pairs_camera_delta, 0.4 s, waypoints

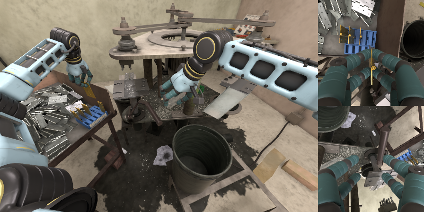R 46 -28 458, -35 49 80, -89 10 -45, 39, tips 19 -28 131, 19 28 131, -19 28 131, -19 -28 131. L -384 -117 628, -19 57 80, 43 -68 59, 0, tips 19 6 130, 19 -5 130, -19 -5 129, -19 6 130. Base. Head 29 40. Camera 573, 0 -76 -65

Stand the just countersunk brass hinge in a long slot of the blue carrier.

R: position x=+0 y=+1 z=+0 rotation rx=-0.1 ry=+0.0 rz=+0.0 grip=-1 thumb thumb_x=+0 thumb_y=+0 thumb_z=+0 index index_x=+0 index_y=+1 index_z=+0 middle middle_x=+0 middle_y=+0 middle_z=+0 ring ring_x=+0 ring_y=+0 ring_z=+0 | L: position x=-43 y=+30 z=+72 rotation rx=-7.2 ry=+1.9 rz=+5.2 thumb thumb_x=+0 thumb_y=-19 thumb_z=-11 index index_x=+0 index_y=+28 index_z=-19 middle middle_x=+0 middle_y=+26 middle_z=-16 ring ring_x=+0 ring_y=-28 ring_z=-18 | base forward=+0 left=+0 turn_left=+0.0 | head pan=+0.0 tilt=+0.1
